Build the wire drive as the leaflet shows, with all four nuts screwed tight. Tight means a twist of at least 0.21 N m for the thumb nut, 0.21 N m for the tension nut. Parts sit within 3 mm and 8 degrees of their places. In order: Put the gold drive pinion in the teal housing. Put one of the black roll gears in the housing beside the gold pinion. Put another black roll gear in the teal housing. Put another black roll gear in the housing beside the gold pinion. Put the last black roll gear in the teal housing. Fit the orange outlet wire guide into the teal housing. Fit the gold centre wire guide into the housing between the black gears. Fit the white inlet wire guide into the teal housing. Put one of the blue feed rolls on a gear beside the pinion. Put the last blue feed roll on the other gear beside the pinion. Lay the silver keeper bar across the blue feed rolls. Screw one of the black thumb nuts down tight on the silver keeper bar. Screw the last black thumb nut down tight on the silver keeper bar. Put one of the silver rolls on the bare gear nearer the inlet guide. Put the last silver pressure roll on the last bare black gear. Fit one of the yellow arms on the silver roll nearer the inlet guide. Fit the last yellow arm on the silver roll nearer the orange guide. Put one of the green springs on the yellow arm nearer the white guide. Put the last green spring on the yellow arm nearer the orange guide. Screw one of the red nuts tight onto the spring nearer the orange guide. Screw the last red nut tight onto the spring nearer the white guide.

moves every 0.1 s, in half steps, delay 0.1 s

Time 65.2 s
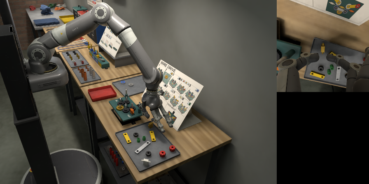C531 R520696506500600499568499427019t500478658i530624657m500520660r470622659e457559543

Rr500504496
R500504500
R500518500
R498534500r500503497
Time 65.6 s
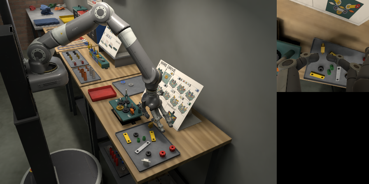C531 R520697506501600499568499427019t500478658i530624657m500520660r470622659e458559542

R498538498
R500530498
R500516500r500503497
hold
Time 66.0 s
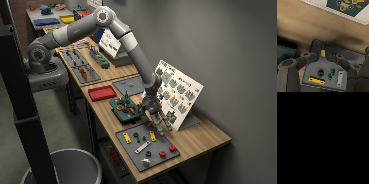C531 R520704506500600499568499427019t500478658i530624657m500520660r470621660e460564542

hold
hold
Rt500505500m500495500
hold
Rm500495500
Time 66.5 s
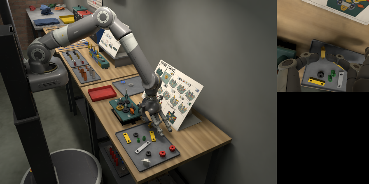C531 R520704506501600499568499427015t500479658i530624657m500518660r470621661e460563542

Rt500504500m500495500
Rt500503500m500495500
Rt500503500m500499500
Rt500500499m500498498
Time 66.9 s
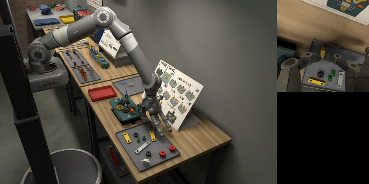C531 R520704506501600499568499427007t500483658i530624657m500513661r470621661e460563542

Rt500503497i500497503m500493495r500501499
Rt500506496i500494505m500488493r500497502
Rt500507496i500493506m500487493r500494505
R500498500t500508496i500492506m500486493r500494505
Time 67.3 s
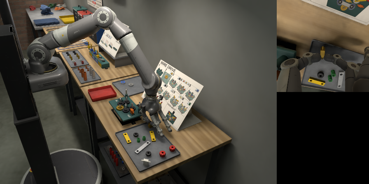C531 R520704506501600499568499427007t500483658i530621660m500513660r470616664e460563542

R500496500i500492506r500495503
R500494500t500508495i500492506r500496503
R500492500i500492505r500496503
R500478500i500492505r500495503
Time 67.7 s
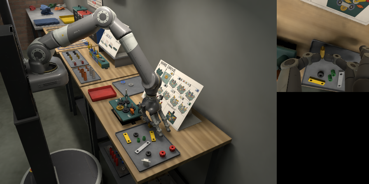C531 R520703506501600499568499427006t500483658i530611667m500512660r470610669e460563542

R500458500i500492505r500498501
R484436501500490500500i500492505
R458422503500472500500i500492504r500497501
R431422514500454500500i500493503m500487493r500496502
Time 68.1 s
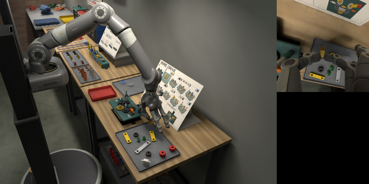C531 R517693507501600499573498431006t500483658i530602673m500512660r470607670e453551542

R408436526500436502500i500495502r500495503
R403448542500422502500i500497502r500494503
R410452558500416502500
R421458577500414504500
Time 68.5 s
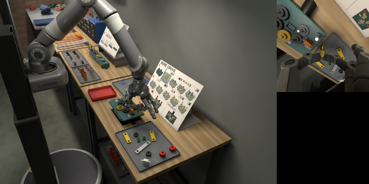C531 R498679514502600500597497476006t500483658i530596676m500512660r470600674e436532540

R436468594500414504500r500497501
R454496595500424502500
R470534584500440502500r500497501
R484558559500460504500
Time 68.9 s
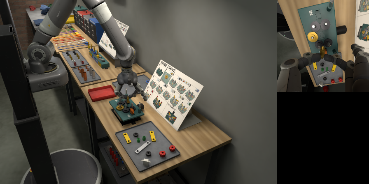C531 R485675533502600500594498535006t500483658i530595677m500512660r470596676e429526543

R496558528502482502500
R500540506502496500500
R498516498
R500502500
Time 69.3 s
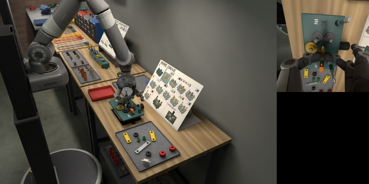C531 R484686538501600500588499547006t500483658i530595677m500512660r470595676e435531544

hold
hold
R502504500498500504500
R504510502495500508500
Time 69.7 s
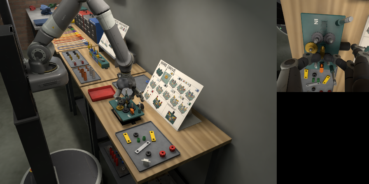C531 R484686538501600500588499547006t500483658i530595677m500512660r470595676e436531544

R502514502496500506500
R500512500
R498510498
R500510498
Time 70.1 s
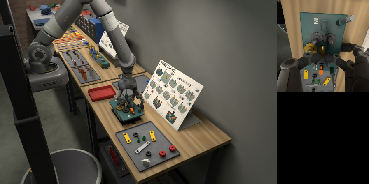C531 R484689539497600498588503547006t500483658i530595677m500512660r470595676e438534546

hold
hold
hold
Rt500505497m500493497
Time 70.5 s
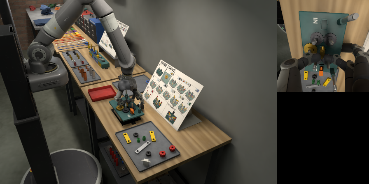C531 R485690539497600498588503547006t500483658i530595677m500512660r470595676e439534546

R500498500t500500499m500499500
Rt500498500m500502500
R500494500t500497500m500503500
R503476492t500495500m500505500
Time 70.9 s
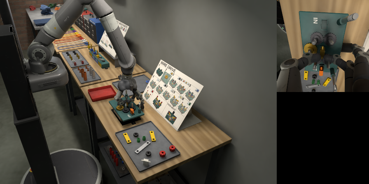C531 R485690538497600498588503547008t500482658i530595677m500513660r470595676e438534546

R505458478500496500500i500513493m500507500r500513493
R516452443504486502500i500520488r500517491
R528458406506478502500t500499500i500520487r500517490e492490437
R534472380506474502500i500516489r500516489
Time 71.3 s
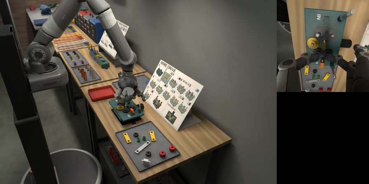C531 R486682533497600499586503552018t500478658i530605671m500519660r470605671e435530542

R536486376506472502500i500512491r500513490
R536502374506472504500r500510492
R536514372506472504500i500503497r500506495
R536522374506472502500
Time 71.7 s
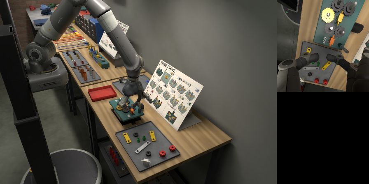C531 R495679502494600503571502570019t500477658i530623658m500520660r470622659e439536520

R536526376504474502500i500502498
R536528378504474504500i500504496
R536528378504472504500
R536528376504472502500
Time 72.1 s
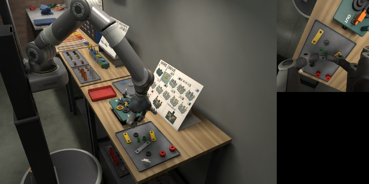C531 R503685475490599506554501584020t500477658i530622659m500520660r470624657e446551502

R534528378504474502500
R532528386504476504500
R531528396502476502500
R526528415500480502500
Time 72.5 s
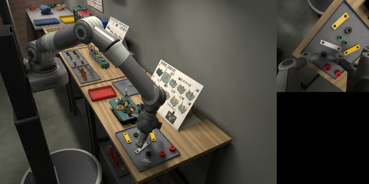C531 R510691449485599507536499593020t500477658i530622660m500520660r470624657e450573488

R518528439500486502500
R512522467
R505510488498498498500
hold
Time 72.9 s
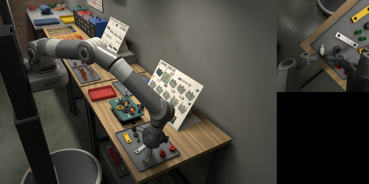C531 R513696437483598507528498596020t500477658i530622660m500520660r470624657e452585483

hold
R502498500
hold
R500504500
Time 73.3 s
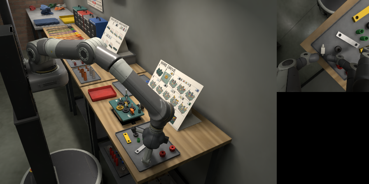C531 R513696437484598506528499596020t500477658i530622660m500520660r470624657e451584484

R500522502
R500536504
R500536502
R500526500
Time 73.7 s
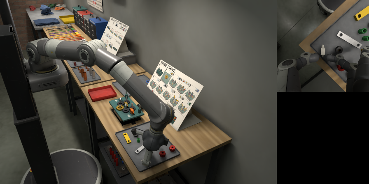C531 R513701438483598506528499596020t500477658i530622660m500520660r470624657e452589483

R498514500
hold
hold
hold
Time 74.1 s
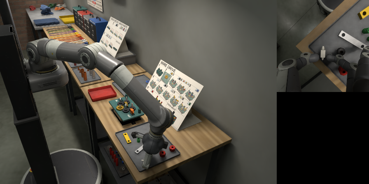C531 R513704438484598506528499596020t500477658i530622660m500520660r470624657e452590483

hold
Rt500505500i500503497m500494500
hold
Rt500505500
Rt500504500m500494500
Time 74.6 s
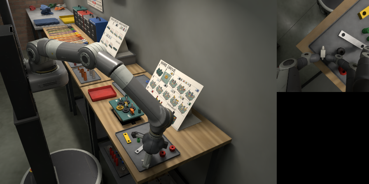C531 R513704438484598506528499596011t500481658i530621660m500516661r470624657e452590483

Rt500503500m500494500
Rt500504500m500494500
Rt500501498i500503497m500496497r500499501
Rt500504496i500500499m500492494r500494505
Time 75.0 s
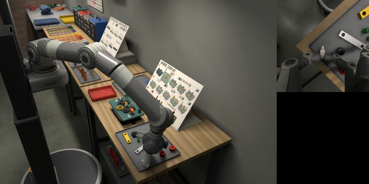C531 R513704438484598506528499596006t500483659i530621660m500512662r470624657e452590483

Rt500507494i500496503m500487491r500493506
Rt500508495i500494505r500492506
Rt500510495i500495504m500487493r500492506
R500498502i500496503r500492506
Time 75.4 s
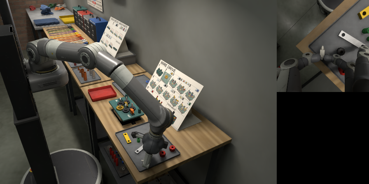C531 R513704438484598506528499596006t500482658i530613667m500512660r470617663e452590483

R500494502i500496502r500492505
R500492500i500497502m500486492r500492505
R498486506i500498501r500492505
R492474524500504500500i500495503r500492505
